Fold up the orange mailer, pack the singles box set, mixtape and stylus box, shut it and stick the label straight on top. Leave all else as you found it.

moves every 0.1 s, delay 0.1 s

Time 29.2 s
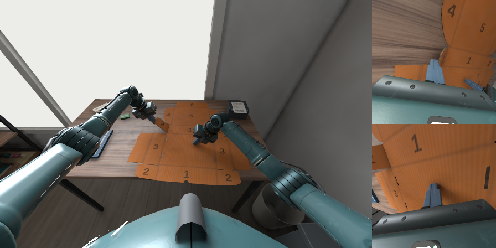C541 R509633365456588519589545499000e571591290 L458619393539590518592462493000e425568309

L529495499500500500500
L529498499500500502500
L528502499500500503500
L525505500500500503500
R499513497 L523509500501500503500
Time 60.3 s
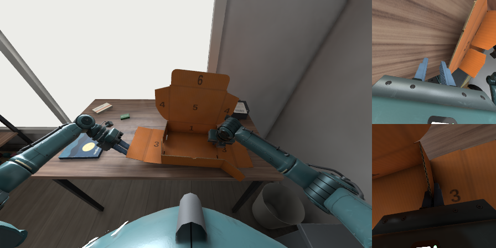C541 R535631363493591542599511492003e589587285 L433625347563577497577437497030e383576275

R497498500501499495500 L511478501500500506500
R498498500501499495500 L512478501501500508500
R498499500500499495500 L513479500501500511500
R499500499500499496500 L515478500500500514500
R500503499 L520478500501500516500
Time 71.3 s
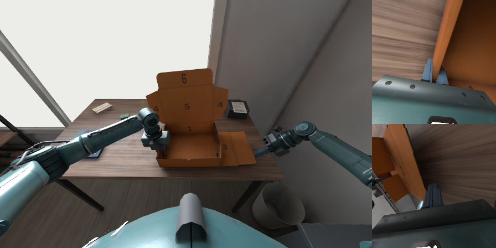C541 R574627340436577502577564498000e617572266 L471628345513599500599487496009e406575297

hold
hold
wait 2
R500499499 L500499500
hold
hold
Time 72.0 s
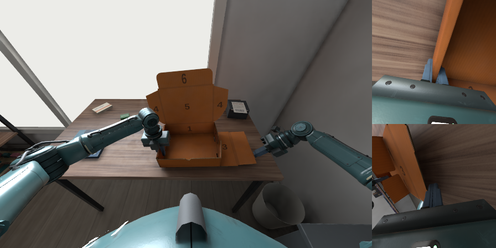C541 R572627340436577502577564498000e617572266 L471628345513599500599487496009e406575297

hold
R499497500500500499540
R497492500500500498540
R494485500500500497540e504490501 L500500500500500501500
R490481500500500496540 L502500500500500502500
R489480501500500495540 L503501500500500502500
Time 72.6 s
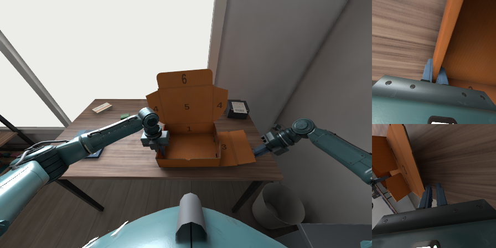C541 R572624340438579502579562497016e619570266 L470628346511599500599489496009e406575298

R488480501500500494540 L503501500500500502500
R485479501500500490536 L503501499500500502500
R483478501499500486500 L502502499500500503500
R479478501499500484500 L502502499500500503500
R475479501499500483500 L502503500500500503500
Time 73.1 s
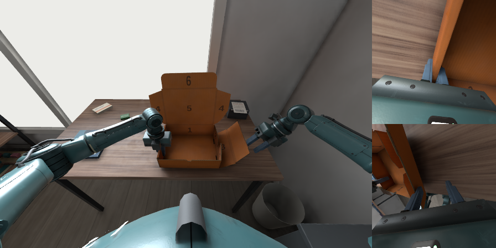C541 R565613340453588502588547497061e619566270 L471628346506600500600494497009e408574299

R471481501499500483500
R471484501499499484500 L501503499500500502500
R471487501499499484500 L501503499
R471490501500500484500
R472495501500500487500
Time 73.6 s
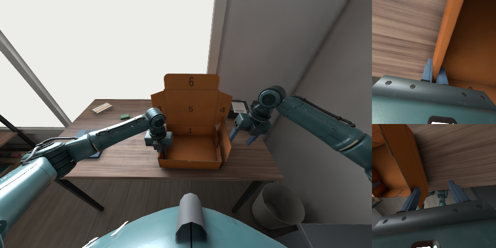C541 R551603340483599500598517497070e609563285 L471628346502600500600498496009e410574300

R474500501500500491500
R476506501499500494500
R478511501499500497500
R481517501500500499500
R484521500
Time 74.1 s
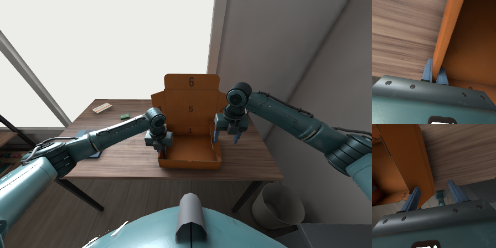C541 R537604341500600500600500496069e595563297 L471628346502600500600498497009e410574300

R488525500
R492527500
R497527500
R501526499e500507497
R506524499 Le500499501
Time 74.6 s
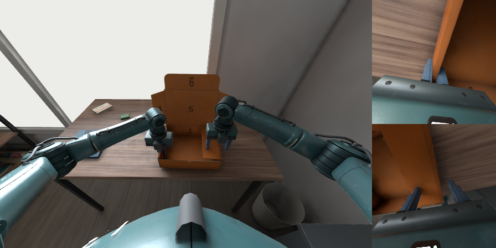C541 R532615341500600500600500496070e591569297 L471628346502600500600498497009e410574300

R510524499
R511519500
R510513500
R508508500
hold
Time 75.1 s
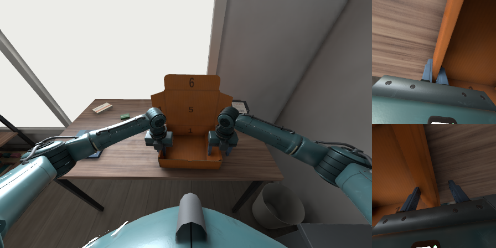C541 R535626341499600500600501496071e593572294 L471628346502600500600498497009e410573301

hold
hold
R501504500500500499460
R500507500500500499460
R499510500499500499460
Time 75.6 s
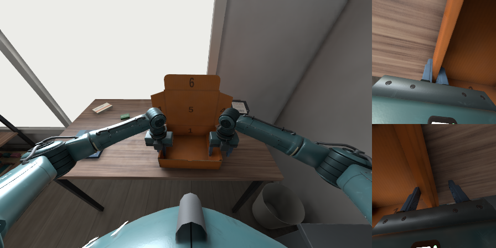C541 R535627341499600500600501497066e594572293 L471628346502600500600498497009e410573301

R499511500499500499460
R500509500500500499460
R502505500500500499460
hold
R504503500
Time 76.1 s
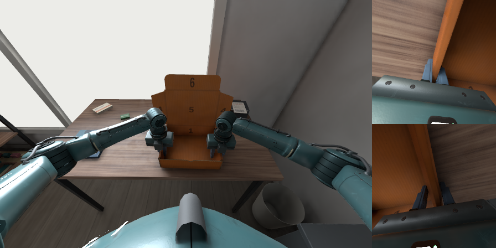C541 R533630341499600500600501497032e592573294 L472628346502600500600498497009e410574301

R505502500
R505501500
R504501500500500497500
hold
hold
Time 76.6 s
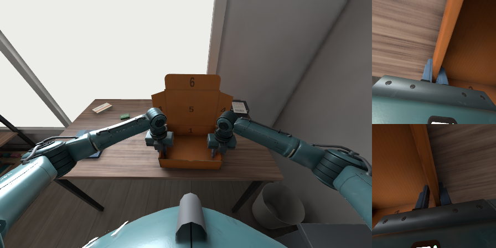C541 R534630341498600500600502497023e592573293 L472628346502600500600498497009e410573301

hold
hold
hold
hold
hold
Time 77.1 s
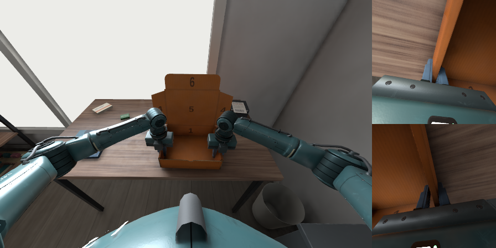C541 R534630341498600500600502497019e592573293 L472628346502600500600498497009e410573301

hold
hold
hold
hold
hold
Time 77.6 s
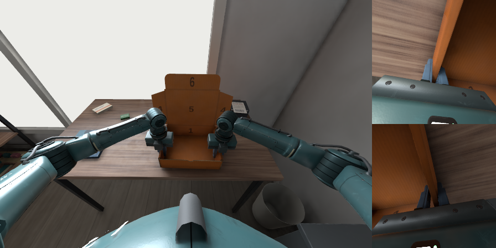C541 R534630341499600500600501497017e592573294 L472628346502600500600498497009e410574301

hold
hold
hold
hold
hold
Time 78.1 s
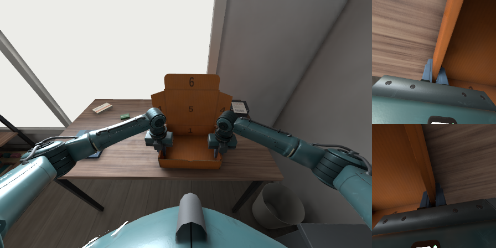C541 R535630341500600500600500496009e592573294 L471628346502600500600498497009e410573301

hold
R498502500499499500508 L500503500499500500508
R498502500497499500500 L500504500497500500500
R499503499492500500500 L500504500492500501500
R499503499487500500500 L500505500486500501500
R500504500483499501500 L501505501483500501500
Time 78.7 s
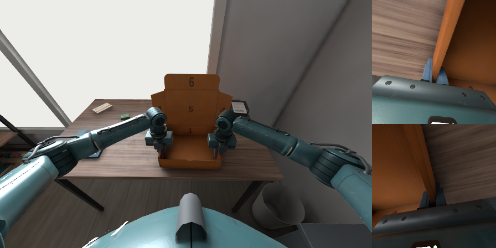C541 R535630341500600497600500496010e591573295 L471628346502600497600498497009e411573302

R500504500482499501508 L501504501482500501500
R500504499483500501500 L501504500483500501500
R500505498484499501500 L500505499485500501508
R500506497488499500500 L500506498488500501500
R500507497491500500500 L500508497491500501500
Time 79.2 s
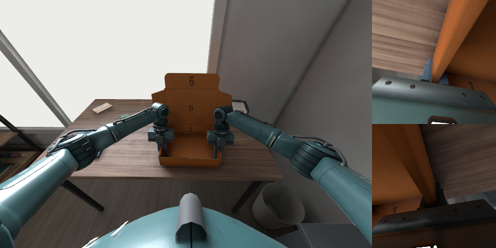C541 R535632341499594466600500497010e580573300 L471630346500594466600499497009e424572307

R500509496492500500500 L501509496493500501500
R500512495491500500500 L501511495493500501500
R500514494490500501500 L501513495491500501500
R500517493489500501500 L500516494490500501500
R500518493488500501500 L500517494490500501500
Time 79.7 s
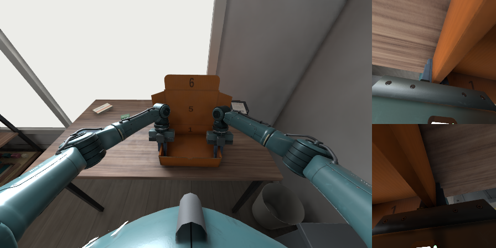C541 R535632341499592460600500497010e577573303 L471631346500591458600499497009e429572309

R500519492487500500500 L500518494489500501500
hold
hold
hold
R500514493488500500520 L500513494489500501520
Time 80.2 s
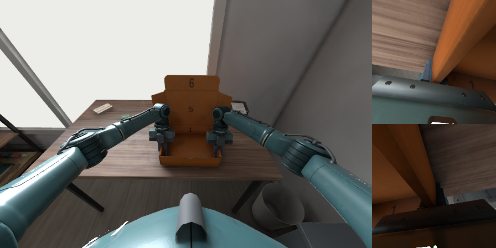C541 R535632342499591459600500497010e576573303 L471631347500591458600499497009e429572309

R500508493 L500507494
R500499494 L500497495
R501489495e493492506 L500488497491501501500e508491505
R500479498494499500500e501483507 L500479499496501501500e500483507
R500471501501499500500e510476506 L500472500501500501500e489477507
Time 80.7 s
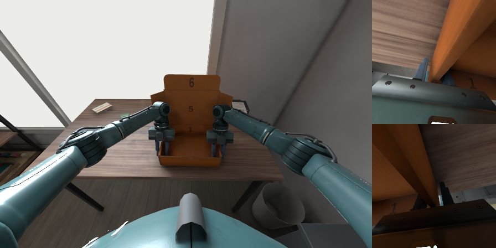C541 R535629339499589454600500496030e576571302 L471628344500588453600499497029e429570308

R500470501510500500500e524476501 L499471501510500500500e475478503
R501471501517500500500e532480495 L499472501517500500500e466482497
R500472501521500500500 L500473500521500499500
R500473502521500500500 L500475501521500499500
R500481501515500500500 L500483501515500499500
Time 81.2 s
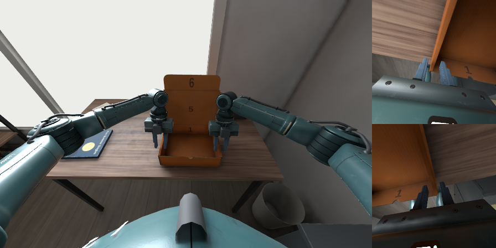C541 R535614339500597475600500497030e589560301 L471612344499597475600500497029e415560308

R500490501509500500500 L500491501509500500500
R500497501 L500497500504500500500
hold
R500501500500500500500 L500501500
hold
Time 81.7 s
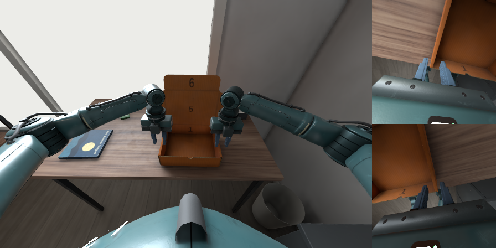C541 R535608340500600491600500497030e594558299 L471607344500600492600500497029e409558307

hold
hold
hold
R500501500 L501501500
hold
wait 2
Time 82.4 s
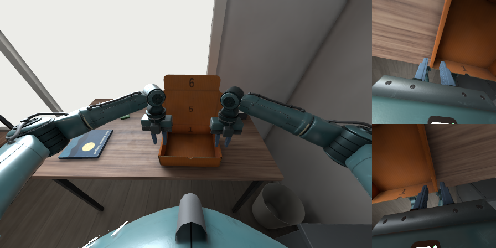C541 R535608340500600491600500497030e594558299 L472607344500600491600499497029e409558307

R489498501500498500470 L490498495500500500470
R476496502501496500500 L478495488
R462495504503489500500 L463496481503496500500
R451497505504482501500 L453498475505492501500
R445499505505478501500 L449499472507489502500
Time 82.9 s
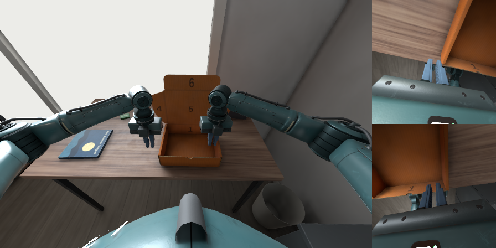C541 R522607341500600494600500509006e587558303 L460606338500600495600500501005e400558302

R445500505505476501500e458495514 L448500472508488502500
R452500505505478501500e462493511 L449500472508488502500
R458500504505480502500 L448500472508487502500
R472500502503487501500 L449500472508487502500
R486500501 L449500472508487502500
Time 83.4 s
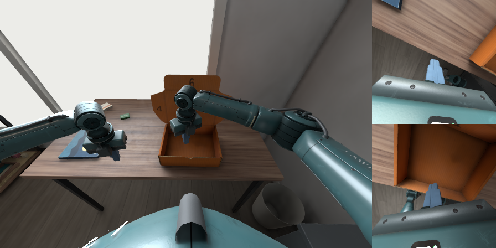C541 R496607343499600502588500548000e566556310 L431606323496599510597501524000e374553276

R495500501501499500500 L449500473508487502500
L452500474507488502500
L459501477505491502500
L470502484503495501500
L484502492
